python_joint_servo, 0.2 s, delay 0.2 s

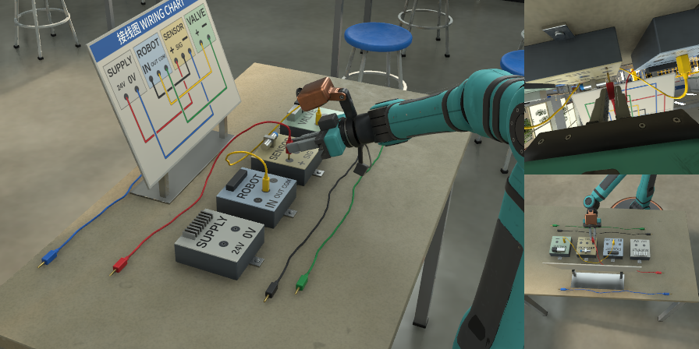R joints 50 -9 131 83 50 -112, 549 -310 86, 90 12 -42, -14 99 0, 12. Camera 40 865 835, 38 -75 -54, -89 -45 1
arm.servo_j([0.865, -0.154, 2.287, 1.453, 0.881, -1.962])
arm.gripper.move(0.012)

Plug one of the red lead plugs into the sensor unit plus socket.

arm.servo_j([0.866, -0.148, 2.295, 1.464, 0.880, -1.980])
arm.gripper.move(0.000)
